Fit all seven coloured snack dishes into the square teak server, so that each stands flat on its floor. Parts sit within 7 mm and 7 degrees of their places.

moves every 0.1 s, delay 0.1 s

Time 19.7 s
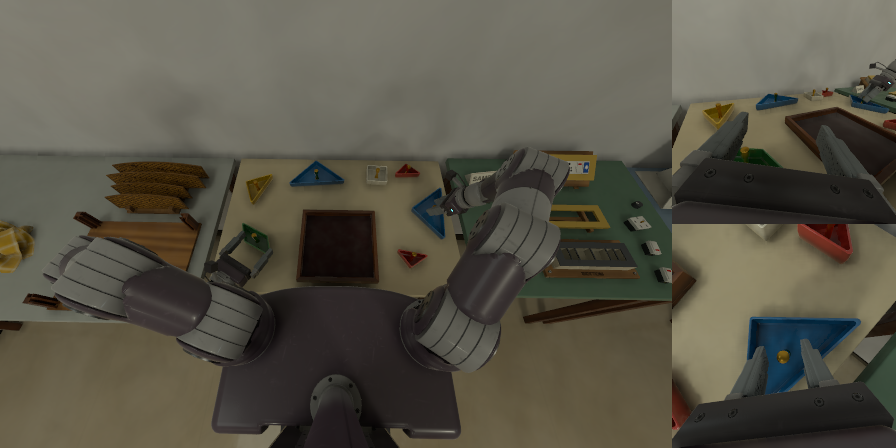C562 R591700372464588530566501575046e591592321 L441677329550507586585511449094e392608285

R500499499500500500460
R500499499500500500471
hold
hold
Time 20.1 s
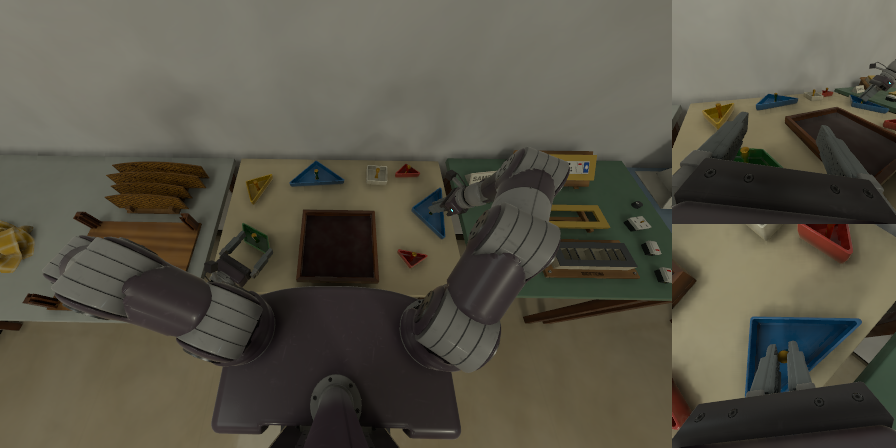C562 R591700372464588530566501575015e591592321 L441677329550507586585511449094e392608285

hold
R500491499
R499482500500501500500
R496471502500504500500
R492464505500508500500
R486462507500513500500
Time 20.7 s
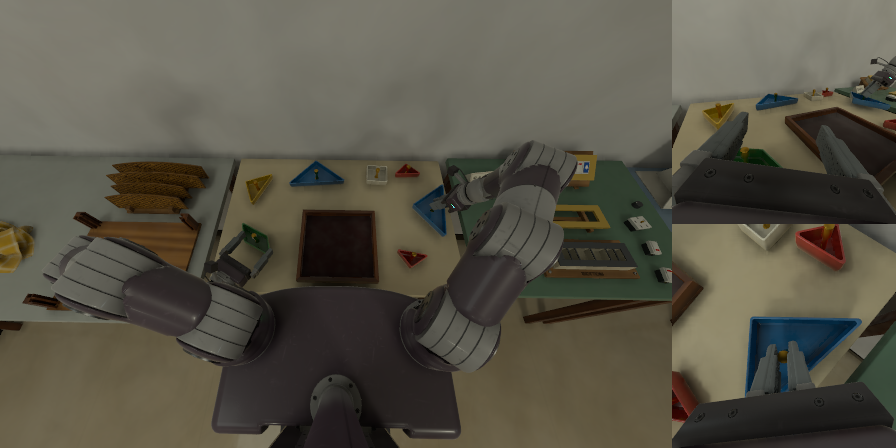C562 R590691373466588532569501572015e587582319 L441677329550507586585511449094e392608285

R480465509500516501500
R477475509500517501500
R476487507500517500500
R474494504500517500500
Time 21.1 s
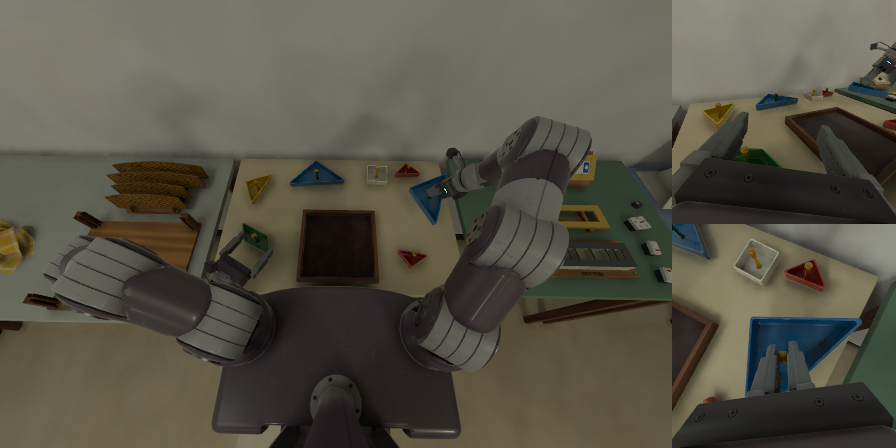C562 R583679377473588538583501556015e580572318 L441677329550507586585511449094e392608286

R472497502500516501500
R471498499501516501500
R469499497500515500500
R467499494500515500500
